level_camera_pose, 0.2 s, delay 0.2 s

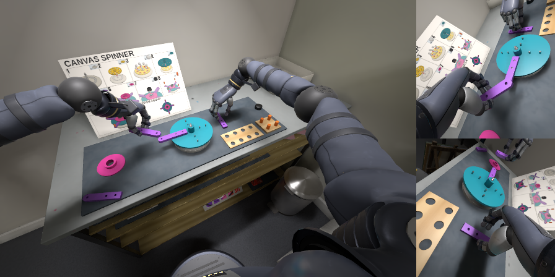R 63 457 568, 1 100 0, -93 1 -36, 31, tips 15 24 124, 24 70 125, 6 70 126, -10 40 66, -21 40 59. L -230 378 391, 0 100 0, -26 0 -97, 18, tips 15 -29 124, 24 -62 125, 6 -62 125, -10 -42 56, -22 -41 51. Base. Camera 1357, 0 74 68, 100 0 0
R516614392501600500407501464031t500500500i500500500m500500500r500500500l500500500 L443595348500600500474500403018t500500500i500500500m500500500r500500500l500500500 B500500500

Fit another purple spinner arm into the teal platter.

Ri500501500m501500500r500500499 L460595348500600500445500416003t501486496i499507498m500508497l501501501
